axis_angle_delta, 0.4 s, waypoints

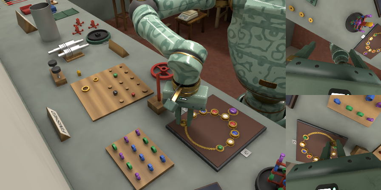R 526 -152 938, 0 -1 -100, 28 -96 1, 19. L 457 242 1087, 0 0 -100, 0 -100 0, 110. Base. Camera 944 49 1450, -58 -47 -66, -57 82 -8

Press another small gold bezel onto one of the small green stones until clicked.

right position: -0.6 9.5 -1.1; rotation: 0.79 -0.12 -0.60 0.7; gripper: 0.0
left position: 0.0 0.0 0.0; rotation: -0.79 -0.61 -0.02 0.1
base: 0.0 0.0 0.0
